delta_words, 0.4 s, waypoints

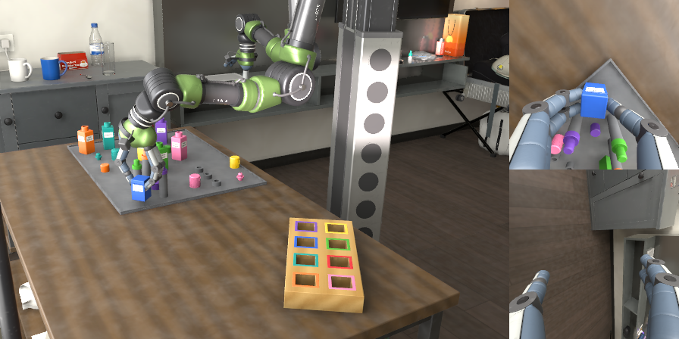R -66 454 2176, -33 77 54, -40 -63 66, 126, tips 0 -75 146, 12 74 147, -12 74 147. L -262 506 1225, 1 100 0, -96 1 29, 29, tips 0 23 145, 12 -23 146, -12 -23 146. Base. Camera 574, 1 36 93, 100 -2 0

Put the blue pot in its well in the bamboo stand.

R right 0 ccw 1 L right 94 up 36 near 58 tipaway 0 close 14t500491497i500509498m500509498 B500500499
